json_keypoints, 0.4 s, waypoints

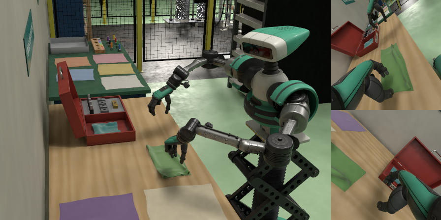R 492 -248 137, 6 0 -100, 99 14 6, 56, tips 15 11 124, 24 82 125, 7 82 125, -10 40 66, -22 39 60. L 509 104 81, -1 -2 -100, -28 96 -1, 42, tips 15 -18 124, 24 -76 126, 7 -76 125, -10 -40 66, -22 -39 60. Base. Camera 978 1469 951, -26 -87 -41, -96 28 2
{"right": {"points": [484.6, -248.6, 256.4, 454.8, -253.4, 134.2, 529.8, -243.0, 139.1], "thumb": [14.9, 11.3, 124.3], "index": [23.6, 82.1, 124.9], "middle": [6.6, 82.3, 125.3], "ring": [-10.2, 40.2, 65.7], "little": [-21.6, 38.8, 59.8]}, "left": {"points": [509.8, 106.1, 201.4, 500.5, 134.2, 81.1, 517.6, 74.4, 81.9], "thumb": [15.0, -18.3, 124.2], "index": [23.5, -75.6, 125.6], "middle": [6.6, -75.6, 125.5], "ring": [-9.7, -40.0, 65.8], "little": [-21.6, -38.9, 59.6]}, "base": [0.0, 0.0, 0.000]}

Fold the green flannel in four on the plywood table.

{"right": {"points": [484.0, -281.7, 268.2, 457.3, -287.2, 145.3, 532.1, -275.4, 152.0], "thumb": [14.9, 11.2, 124.3], "index": [23.6, 82.3, 124.9], "middle": [6.6, 82.4, 125.3], "ring": [-10.4, 40.2, 65.0], "little": [-20.9, 39.6, 59.3]}, "left": {"points": [518.6, 104.6, 197.8, 517.2, 133.2, 77.1, 518.4, 70.7, 78.5], "thumb": [15.1, -18.6, 124.2], "index": [23.5, -75.7, 125.6], "middle": [6.6, -75.7, 125.4], "ring": [-9.7, -39.9, 65.8], "little": [-21.5, -38.8, 59.6]}}
